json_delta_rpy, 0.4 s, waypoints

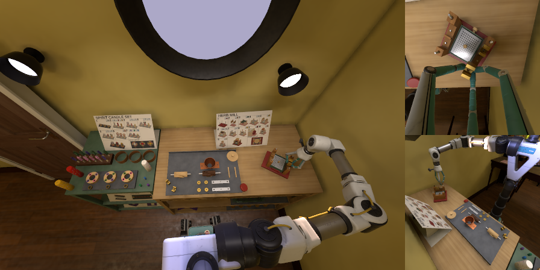R 425 -643 157, 3 2 -100, -58 -82 -3, 13, tips 0 -26 199, 6 4 199, -5 4 198. Base. Camera 43 -20 1183, 54 -4 -84, -8 -100 -1

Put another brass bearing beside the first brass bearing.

{"arm": {"position": {"x": 2.9, "y": -26.7, "z": -28.7}, "rotation": {"roll": -0.4, "pitch": -0.2, "yaw": -0.3}, "grip": 0.00, "thumb": {"thumb_x": 0.0, "thumb_y": 13.7, "thumb_z": -3.4}, "index": {"index_x": -3.8, "index_y": -9.7, "index_z": -3.1}, "middle": {"middle_x": 4.8, "middle_y": -9.3, "middle_z": -3.1}}, "base": {"forward": 0.1, "left": 0.1, "turn_left": 0.0}}
